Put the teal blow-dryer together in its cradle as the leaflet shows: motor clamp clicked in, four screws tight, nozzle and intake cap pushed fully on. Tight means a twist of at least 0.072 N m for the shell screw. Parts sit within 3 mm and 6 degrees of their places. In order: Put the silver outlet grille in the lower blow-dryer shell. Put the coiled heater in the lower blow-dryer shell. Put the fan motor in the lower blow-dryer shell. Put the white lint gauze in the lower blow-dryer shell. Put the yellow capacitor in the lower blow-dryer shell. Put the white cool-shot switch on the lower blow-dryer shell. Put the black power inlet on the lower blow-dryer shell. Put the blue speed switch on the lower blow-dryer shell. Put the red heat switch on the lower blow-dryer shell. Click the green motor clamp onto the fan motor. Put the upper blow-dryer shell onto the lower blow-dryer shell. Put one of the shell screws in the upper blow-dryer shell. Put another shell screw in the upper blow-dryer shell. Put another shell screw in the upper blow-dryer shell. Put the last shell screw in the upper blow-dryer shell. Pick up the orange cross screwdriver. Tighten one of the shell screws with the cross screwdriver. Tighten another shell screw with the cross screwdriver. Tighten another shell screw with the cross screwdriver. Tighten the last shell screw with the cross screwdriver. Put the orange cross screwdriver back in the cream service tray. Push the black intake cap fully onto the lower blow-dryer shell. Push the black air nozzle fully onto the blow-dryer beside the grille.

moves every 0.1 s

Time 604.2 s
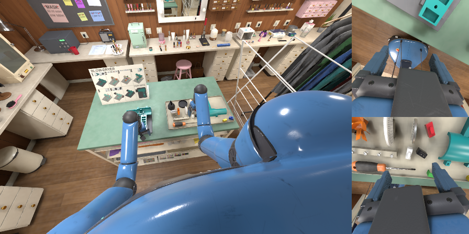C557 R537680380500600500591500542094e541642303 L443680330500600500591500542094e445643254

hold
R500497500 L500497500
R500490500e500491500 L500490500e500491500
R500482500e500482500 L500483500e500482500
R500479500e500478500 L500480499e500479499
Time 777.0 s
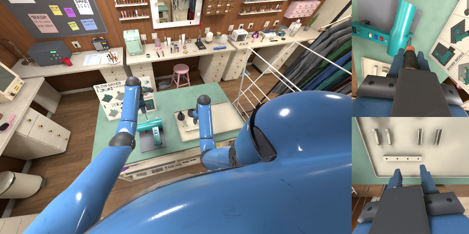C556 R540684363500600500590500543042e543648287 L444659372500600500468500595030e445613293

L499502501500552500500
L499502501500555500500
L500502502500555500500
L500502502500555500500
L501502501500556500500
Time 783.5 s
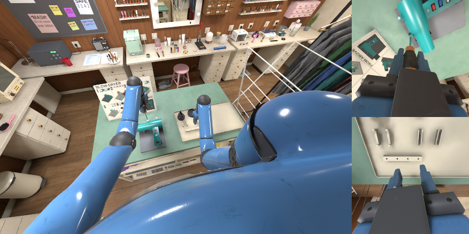C557 R540684363500600500590500543042e543648287 L445660372499600500451500413030e446613293

L499501498500548500500
L499502499500548500500
L499502499500544500500
L500501499500527500500
L500501500500510500500
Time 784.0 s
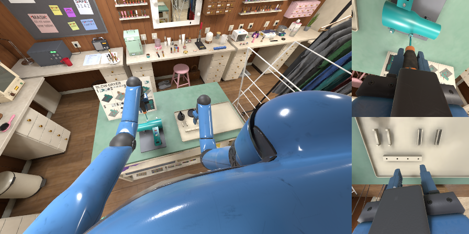C557 R540684363500600500590500543042e543648287 L445660371500600500407500464030e445614292

hold
hold
hold
L500499500500497500500
L500496500500490500500
L500496500500472500500
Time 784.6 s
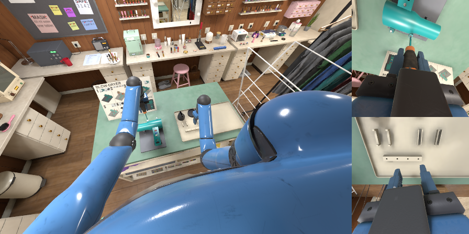C557 R540684363500600500590500543042e543648286 L445659371500600500412500453030e445613292

L501498501500454500500
L501499501500447500500
L501499501500446500500
L501499501500446500500
L500499501500445500500
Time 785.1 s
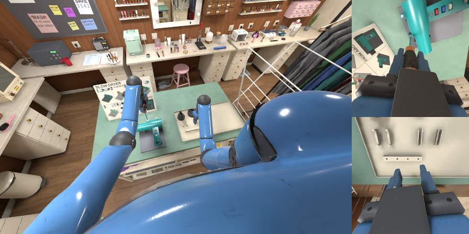C557 R540684363500600500590500543042e543648286 L445659372500600500483500401030e445613293

L500500501500445500500
L499500501500445500500
L499499501500445500500
L499499501500446500500
L499500500500445500500
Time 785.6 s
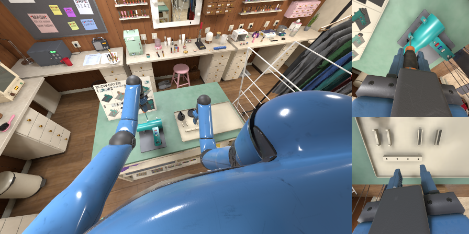C557 R540684363500600500590500543042e543648286 L445659373500600500578500437030e445612293

L498500499500445500500
L498499499500445500500
L499499499500445500500
L499499499500445500500
L499500499500446500500
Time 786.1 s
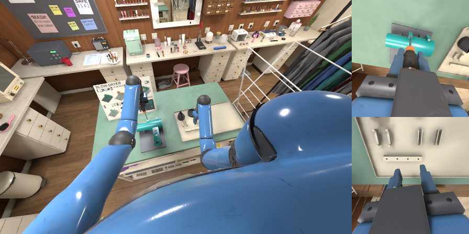C557 R540684363500600500590500543042e543648286 L444659373500600500593500537030e445612293

L499500499500446500500
L499499498500445500500
L499499498500445500500
L500500498500445500500
L500499498500445500500
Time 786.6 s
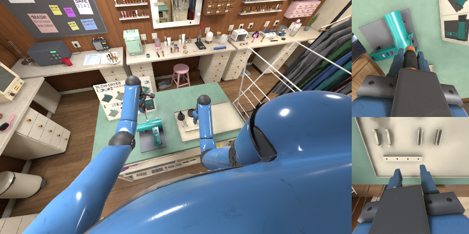C557 R540684363500600500590500543042e543648286 L443659372500600500514500599030e445613293

L501499499500446500500
L501502499500452500500
L501504499501465500500
L500503500501501500500
L499502500500536500500
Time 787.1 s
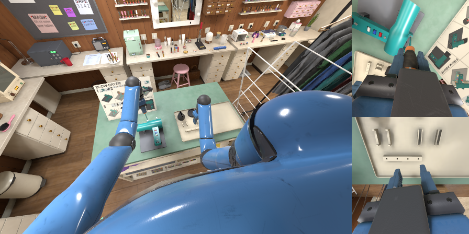C557 R540684363500600500590500543042e543648287 L444660372500600500453499588030e445614292

L499501501500551500500
L499502502500554500500
L499501502500555500500
L500501501500555500500
L500501501500555500500
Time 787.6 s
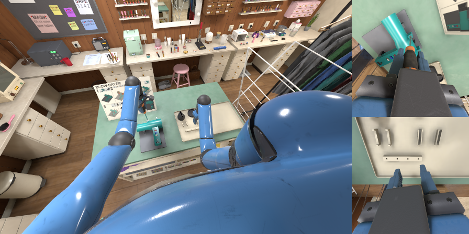C557 R540684363500600500590500543042e543648286 L443660372500600500550500587030e445613293

L501501501500555500500
L501501501500554500500
L501501501500554500500
L501501501500554500500
L502502500501554500500
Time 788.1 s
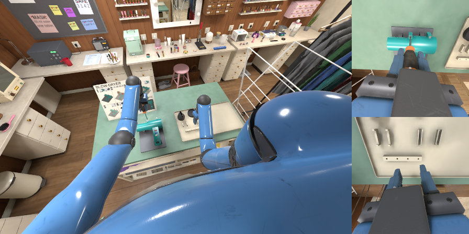C557 R540684363500600500590500543042e543648287 L444660373500600500600500501030e445612294

L502502500501555500500
L502502500500555500500
L501502500500554500500
L501502500500555500500
L501502499501556500500
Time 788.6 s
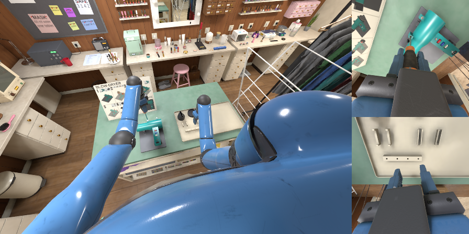C557 R540684363500600500590500543042e543648287 L445660373500600500542500409031e445612293

L501502499501552500500
L501502499500533500500
hold
hold
hold
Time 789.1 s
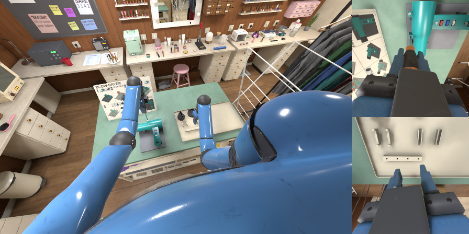C557 R540684363500600500590500543042e543648287 L445660372499600500506500400030e445612293

L501501500500517500500
L501501499500530500500
L500501499500522500500
L500501500500509499500
hold
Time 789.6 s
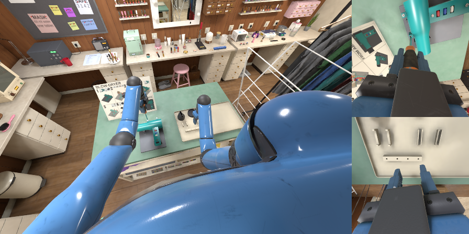C557 R540684363500600500590500543042e543648287 L445660372500600500478500402030e445613293

hold
L501501500500499500500
L501500500500497500500
L501496500500497500500
L501493500500495500500
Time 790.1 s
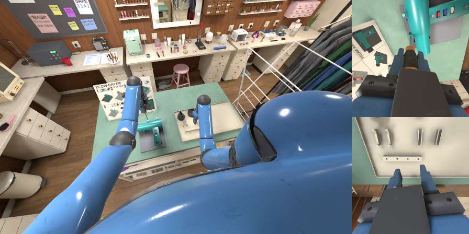C557 R540684363500600500590500543042e543648286 L445659372500600500481500402030e446613293

L501493501500477500500
L502495501500456500500
L503497501500448500500
L504499502500447500500
L506500503500447500500
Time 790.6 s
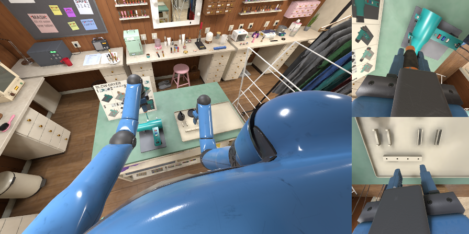C557 R540684363500600500590500543042e543648286 L446657373500600500554500416030e446611294

L507500504500447500500
L508499503500447500500
L509499503500446500500
L510499503500446500500
L511499502500447500500
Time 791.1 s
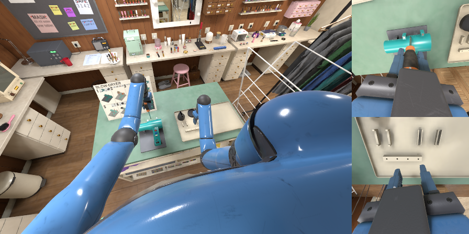C557 R540684363500600500590500543042e543648286 L451657375500600500600500503030e448609296

L511499502500447500500
L510499503500446500500
L510500502500446500500
L511500502500447500500
L510499501500447500500
